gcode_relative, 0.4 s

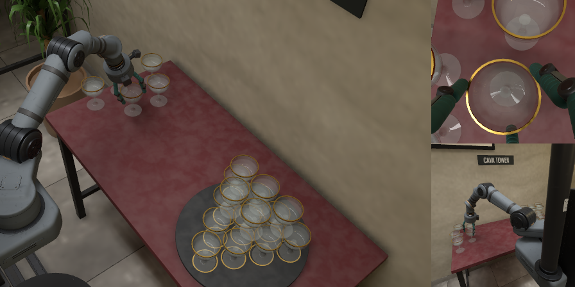R 670 360 110, 33 11 -94, 73 -67 17, 91. Base. Camera -74 -862 1416, 48 46 -75, 76 -65 8

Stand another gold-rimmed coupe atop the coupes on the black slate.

G91 G1 X-2.0 Y-9.0 Z31.8 A0.0 B0.0 C0.0 S77.2
